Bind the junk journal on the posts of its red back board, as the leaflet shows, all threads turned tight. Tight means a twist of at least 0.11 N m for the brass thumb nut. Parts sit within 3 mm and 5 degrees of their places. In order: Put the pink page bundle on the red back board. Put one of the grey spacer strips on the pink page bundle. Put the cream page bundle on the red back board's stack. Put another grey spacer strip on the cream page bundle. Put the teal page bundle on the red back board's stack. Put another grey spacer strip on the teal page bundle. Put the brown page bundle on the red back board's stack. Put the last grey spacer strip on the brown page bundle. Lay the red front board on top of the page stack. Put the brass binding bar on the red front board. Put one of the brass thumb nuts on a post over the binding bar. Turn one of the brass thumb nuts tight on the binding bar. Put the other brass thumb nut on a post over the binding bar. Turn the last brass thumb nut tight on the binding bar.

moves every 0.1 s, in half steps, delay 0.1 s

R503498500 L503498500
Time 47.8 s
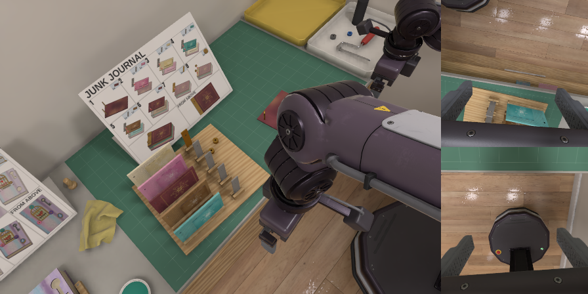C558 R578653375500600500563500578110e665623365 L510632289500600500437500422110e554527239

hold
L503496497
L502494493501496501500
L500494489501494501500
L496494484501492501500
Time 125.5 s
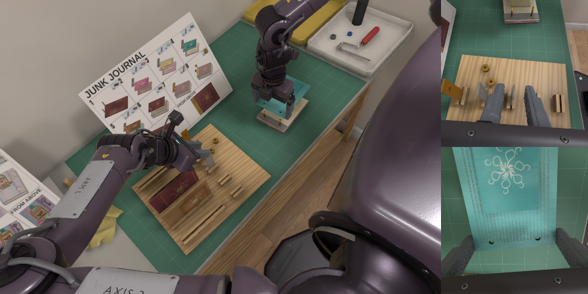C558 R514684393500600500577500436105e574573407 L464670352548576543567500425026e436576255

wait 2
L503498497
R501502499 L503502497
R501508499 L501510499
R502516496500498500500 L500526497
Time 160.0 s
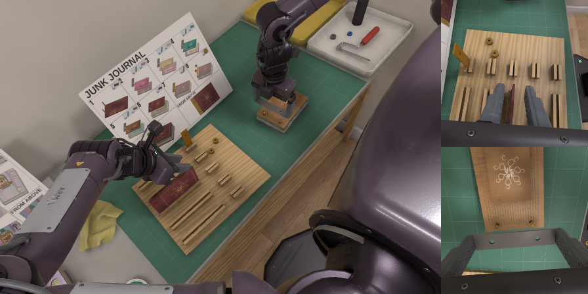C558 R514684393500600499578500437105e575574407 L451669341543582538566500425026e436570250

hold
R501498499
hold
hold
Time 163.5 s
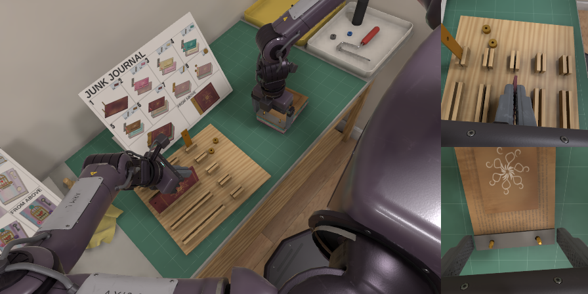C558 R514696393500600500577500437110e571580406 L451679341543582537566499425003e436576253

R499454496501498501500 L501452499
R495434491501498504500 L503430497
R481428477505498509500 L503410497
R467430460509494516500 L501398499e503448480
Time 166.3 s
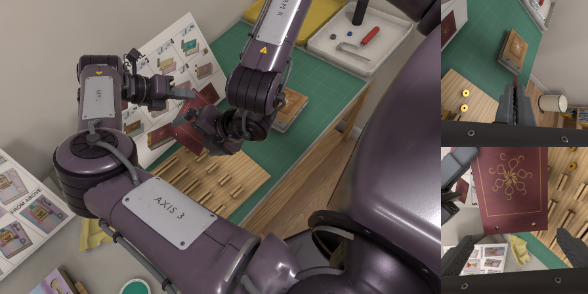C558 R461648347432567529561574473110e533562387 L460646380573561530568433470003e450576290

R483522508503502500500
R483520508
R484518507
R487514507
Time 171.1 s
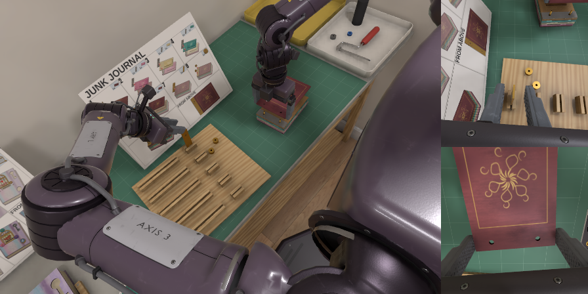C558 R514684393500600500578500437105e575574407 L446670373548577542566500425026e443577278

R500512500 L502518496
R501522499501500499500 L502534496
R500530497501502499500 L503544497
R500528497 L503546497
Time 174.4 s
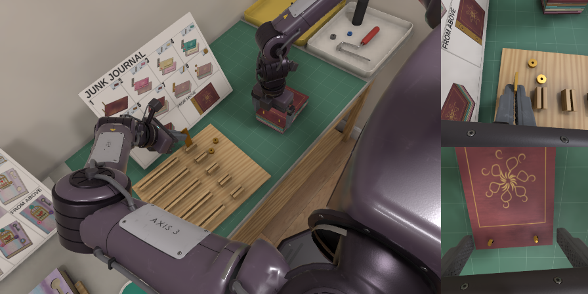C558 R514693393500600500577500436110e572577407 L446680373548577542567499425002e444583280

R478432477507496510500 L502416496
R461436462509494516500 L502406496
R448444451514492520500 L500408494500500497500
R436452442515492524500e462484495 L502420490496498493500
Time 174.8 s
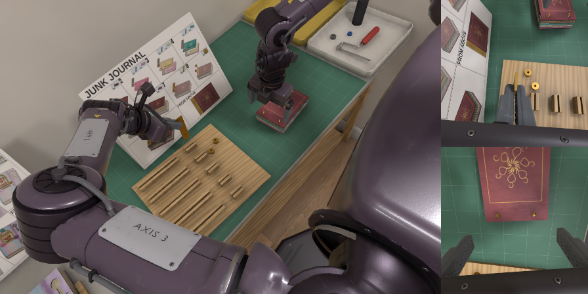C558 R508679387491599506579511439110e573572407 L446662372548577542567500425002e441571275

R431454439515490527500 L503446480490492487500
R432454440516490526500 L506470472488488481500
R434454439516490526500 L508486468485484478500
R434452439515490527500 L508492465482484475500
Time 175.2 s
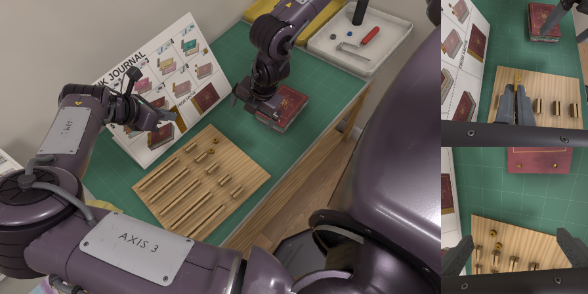C558 R493669374471594516579533448110e563569405 L447651368553574540571487431002e440568270

R437450439515490527500 L509496466482484475500
R437450439516490526500 L509494466482482475500
R437452439516490526500 L509494466482482475500
R435450437515490527500e426488463 L508494465482484475500
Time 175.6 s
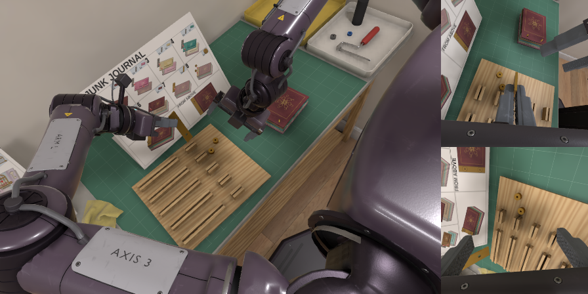C558 R478658361451584524573554459110e548567399 L448650361562569538575464444002e438570265

R438452440515492527500 L508494465482484475500
R443454446515492524500 L508492468482484475500
R460466458511494517500 L509494469484484477500
R475478474508496512500 L509494472485486478500
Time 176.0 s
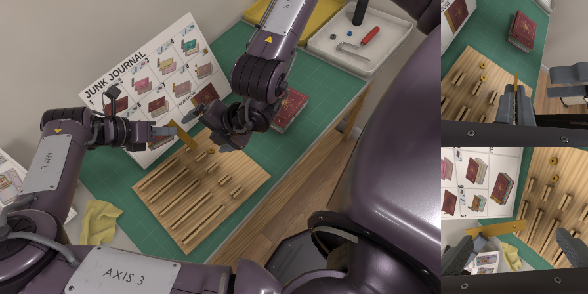C558 R464648349435570529564571470110e535565390 L449650354569562537572443460002e437573260

R492488488 L508496479489488483500
R500496497 L507496487492492488500
hold
L504498499
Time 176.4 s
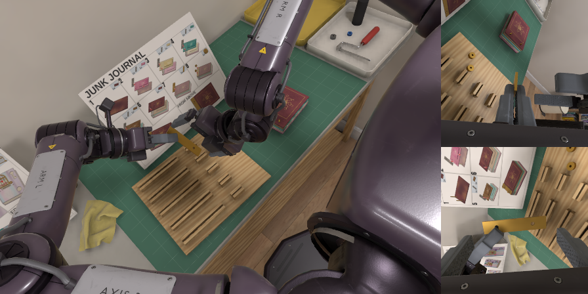C558 R462646346432567530562574473110e533565388 L450649350573557539568433470002e436575257

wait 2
R504498499
hold
R506498500 L504498502
R507498502 L506498503
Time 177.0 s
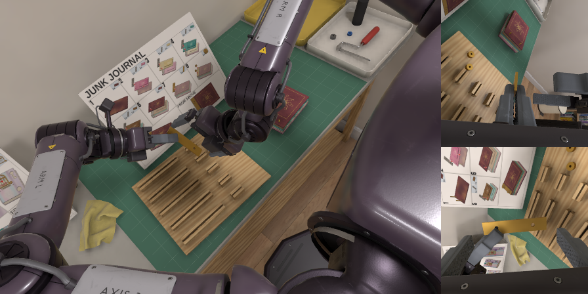C558 R462646346432567530562574473110e533565388 L450649350573557538568433470002e436575257

hold
hold
hold
R499502501
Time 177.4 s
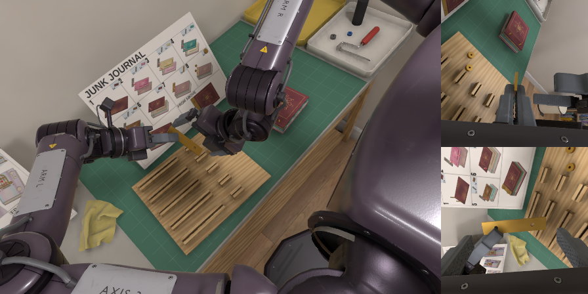C558 R462646347432567530562574473110e533565389 L450649350573557538568433470002e436575257

R493508504
R487514507
R484520509501498501500
R483520511
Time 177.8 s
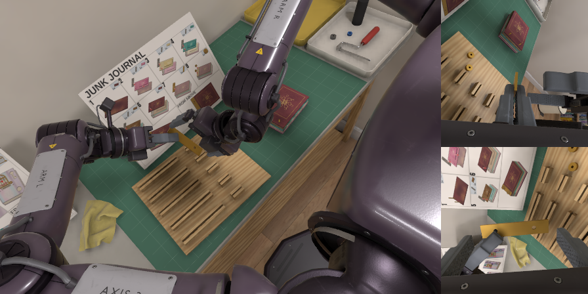C558 R459650348432567530562574474110e533567389 L450649350573557538568433470002e436575257

R486516508
R489512505
R491510503
R494506503
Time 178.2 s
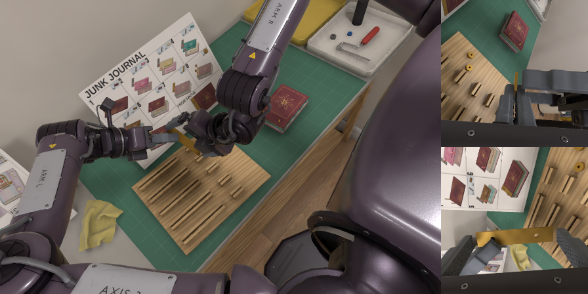C558 R455653350432567530562574474110e533568389 L450649350573557538568433470002e436575257

R499504501
hold
hold
R503498500499500501480
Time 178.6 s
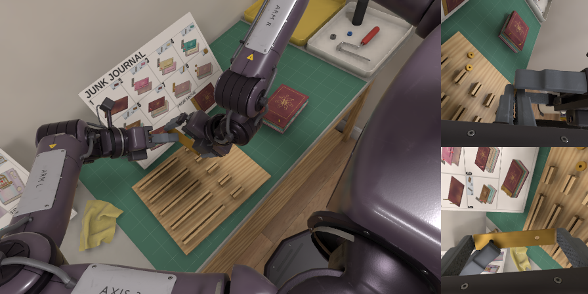C558 R455654350432567530562574474110e533568389 L450649350573557538568433470002e436575257

hold
R503498500500500500500
hold
hold
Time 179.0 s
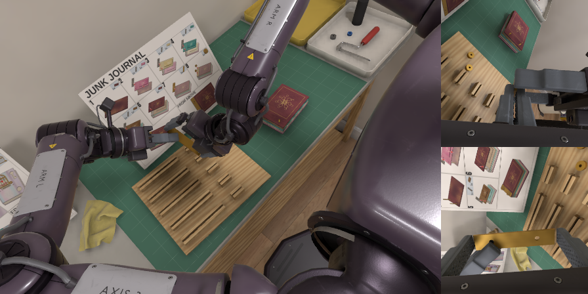C558 R455654350432567529561574474105e533568389 L450649350573557538568433470002e436575257

hold
L503500500500500500524
hold
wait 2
L504498499
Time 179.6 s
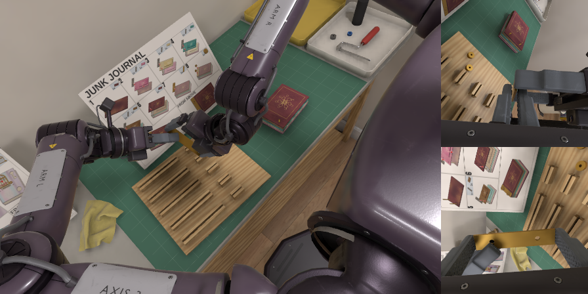C558 R455654350432567529562574474105e533568389 L450649350573557538568433470022e436575257

hold
L503496500
L497492497
L489486491
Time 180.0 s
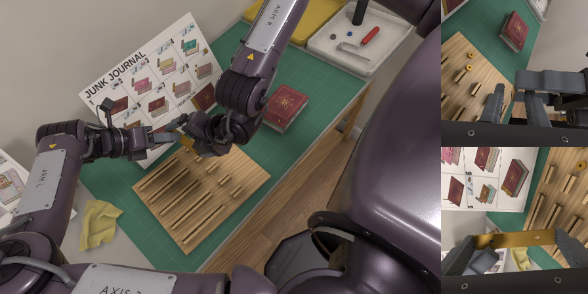C558 R455654350432567529562574474105e533568389 L450648350573557538568433470026e436575257

R508500503499500499500 L479476478
R518504510497502494500 L475466465
R538514525493504487500 L486460447
R558524541488508481500 L497464436
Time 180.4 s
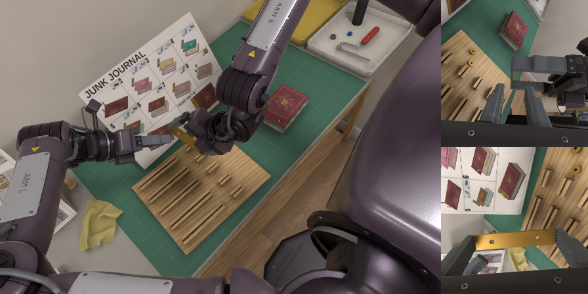C558 R458656353436571529565570471105e536568391 L445642342573557539568433470026e436570250

R574530551484510477500 L506484442
R582532557482510473500 L508504459
R586534562484510471500 L506518478
R586536562484510471500 L504522493
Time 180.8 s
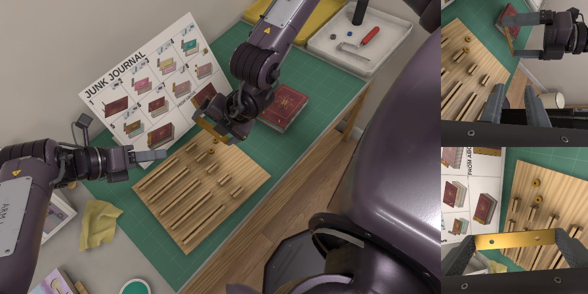C558 R475663365453585523574552458105e551567400 L445642333573557539568433470026e436569242

R583536559481510471500 L503516497
R585534557481512471500
R586532559484512471500 L503498500
R585532557484510471500e549500511
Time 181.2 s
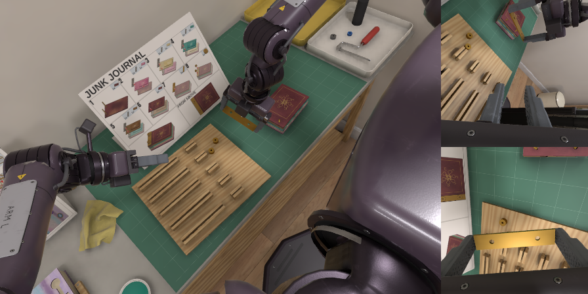C558 R491670377472595514579531447105e563568405 L445644333573557538568433470026e436570242

R583532556482510470500e541502508
R579532554484510471500e534506507
R568536546486508477500e520516503
R549536534491506484500e514528503
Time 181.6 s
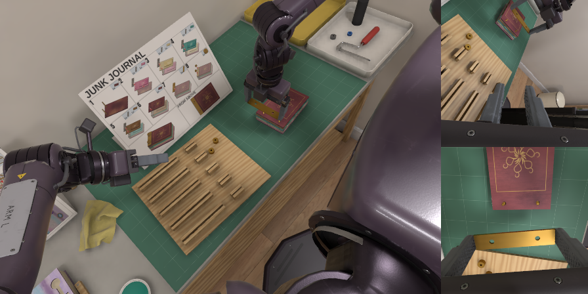C558 R510679390495600502578505438105e574570407 L445644333573557538568433470026e436570242

R528530518496504490500e506528503
R511520506e496516501
R504510499
R500502497500500500500
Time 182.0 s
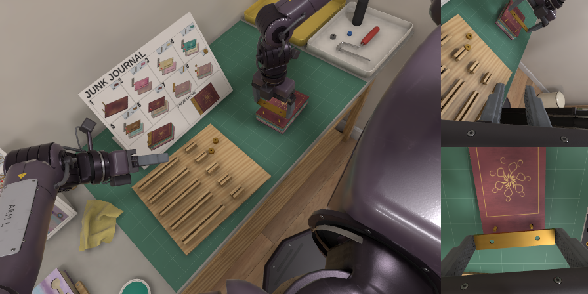C558 R514684393500600500577500437105e575574407 L445644333573557538568433470026e436570242

hold
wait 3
L503498497
R499498499
hold
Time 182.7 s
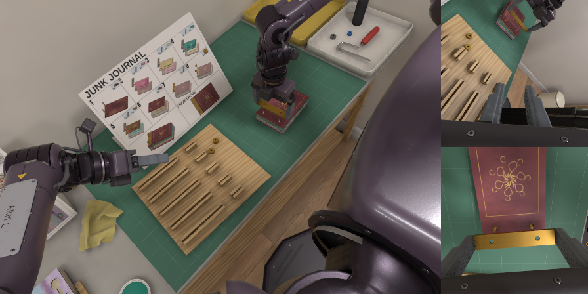C558 R514684393500600500577500437105e575574407 L446644333573557538568433470026e436570242

hold
hold
R501504499
R501512499
R500522500500502500500
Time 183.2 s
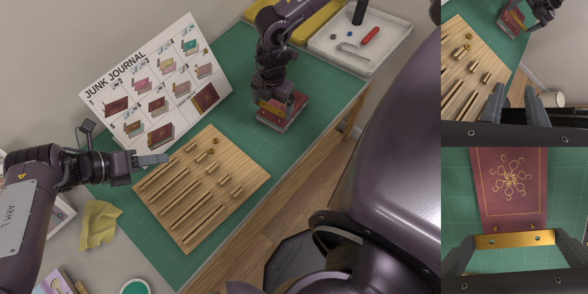C558 R513686393500600500577500437105e574575407 L446644333573557538568433470026e436570242

R500528500
R503528500500502503500
R501522499
R503516500
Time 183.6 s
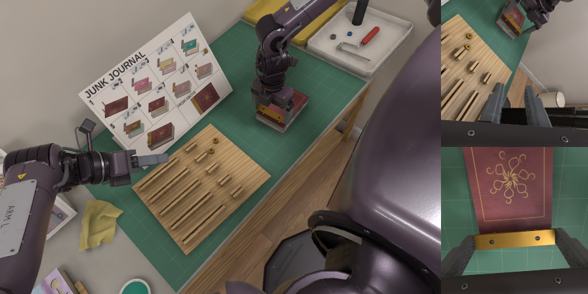C558 R513691393499600499576500435105e573577407 L445644333573557538568433470026e436570242

R501512499
R501508499
R501504499
hold
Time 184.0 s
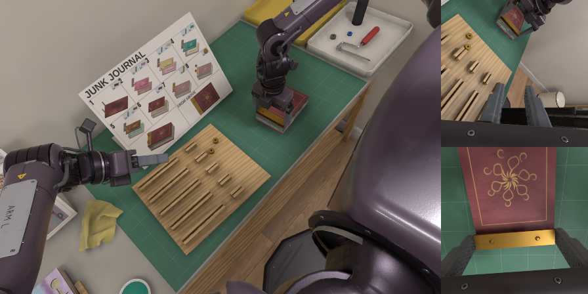C558 R513694393499600499576501436105e572579407 L445644333573557538568433470026e436570242

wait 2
R501500499
R501502499
R501502499
R501502499500500500510
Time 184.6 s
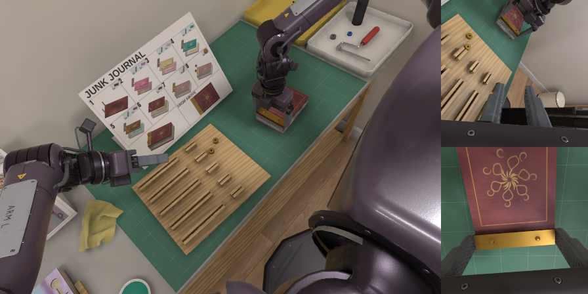C558 R513695393499600499576501436105e572579407 L445644333573557538568433470026e436570242

hold
hold
hold
hold
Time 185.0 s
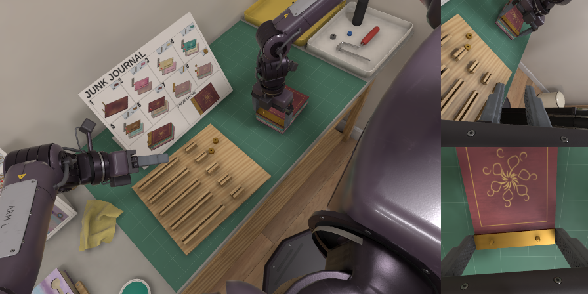C558 R513695393499600499576500436110e572580407 L445644333573557538568433470026e436570242

R501492499
R500482500
R496466498
R490456496501504499460
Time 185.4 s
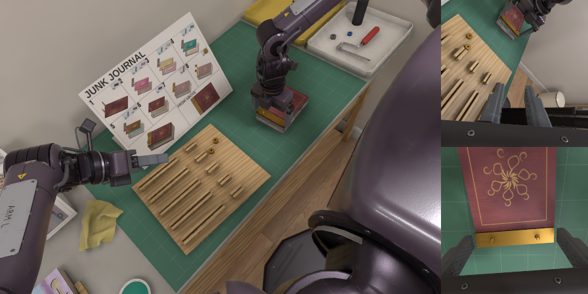C558 R513692393499600499576501435110e573578407 L446644333573557538568433470026e436570242

R469462488500512497460
R444476479499518499460
R426488474500522500500
R414496471500526500500
